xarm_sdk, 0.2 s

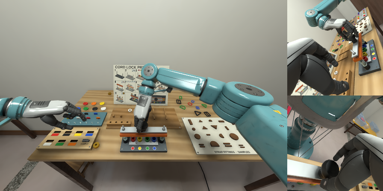R 464 2 151, -1 1 -100, -90 44 1, 31, tips 15 15 124, 15 79 125, 6 43 74. L 435 254 202, 15 -34 -93, -39 84 -37, 25, tips 15 -19 125, 16 -74 126, 6 -44 74. Base. Head 0 35. Camera 199 0 497, 81 0 -58, 0 -100 0
right.set_servo_cartesian([463.8, 2.4, 150.7, 179.4, 0.3, -116.2])
right.set_gripper_position(276)
right.move_thumb(15.1, 14.8, 124.5)
right.move_index(15.1, 78.7, 124.8)
right.move_middle(6.0, 43.3, 74.1)
left.set_servo_cartesian([435.1, 254.0, 202.3, -158.3, -0.3, -155.3])
left.set_gripper_position(223)
left.move_thumb(15.4, -18.8, 124.7)
left.move_index(15.7, -74.4, 125.8)
left.move_middle(6.3, -43.6, 74.3)
base.move(0.0, 0.0, 0.0)
head.move(-0.1, 35.5)

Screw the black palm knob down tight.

right.set_servo_cartesian([462.9, 2.2, 150.7, 180.0, -0.1, -100.2])
right.set_gripper_position(278)
right.move_thumb(14.6, 14.2, 124.5)
right.move_middle(5.7, 43.3, 73.8)
left.set_servo_cartesian([435.0, 254.2, 202.3, -158.2, -0.3, -155.3])
left.set_gripper_position(221)
left.move_thumb(15.5, -18.8, 124.7)
left.move_index(15.7, -73.7, 125.8)
left.move_middle(6.3, -43.8, 73.8)
head.move(-0.1, 35.7)
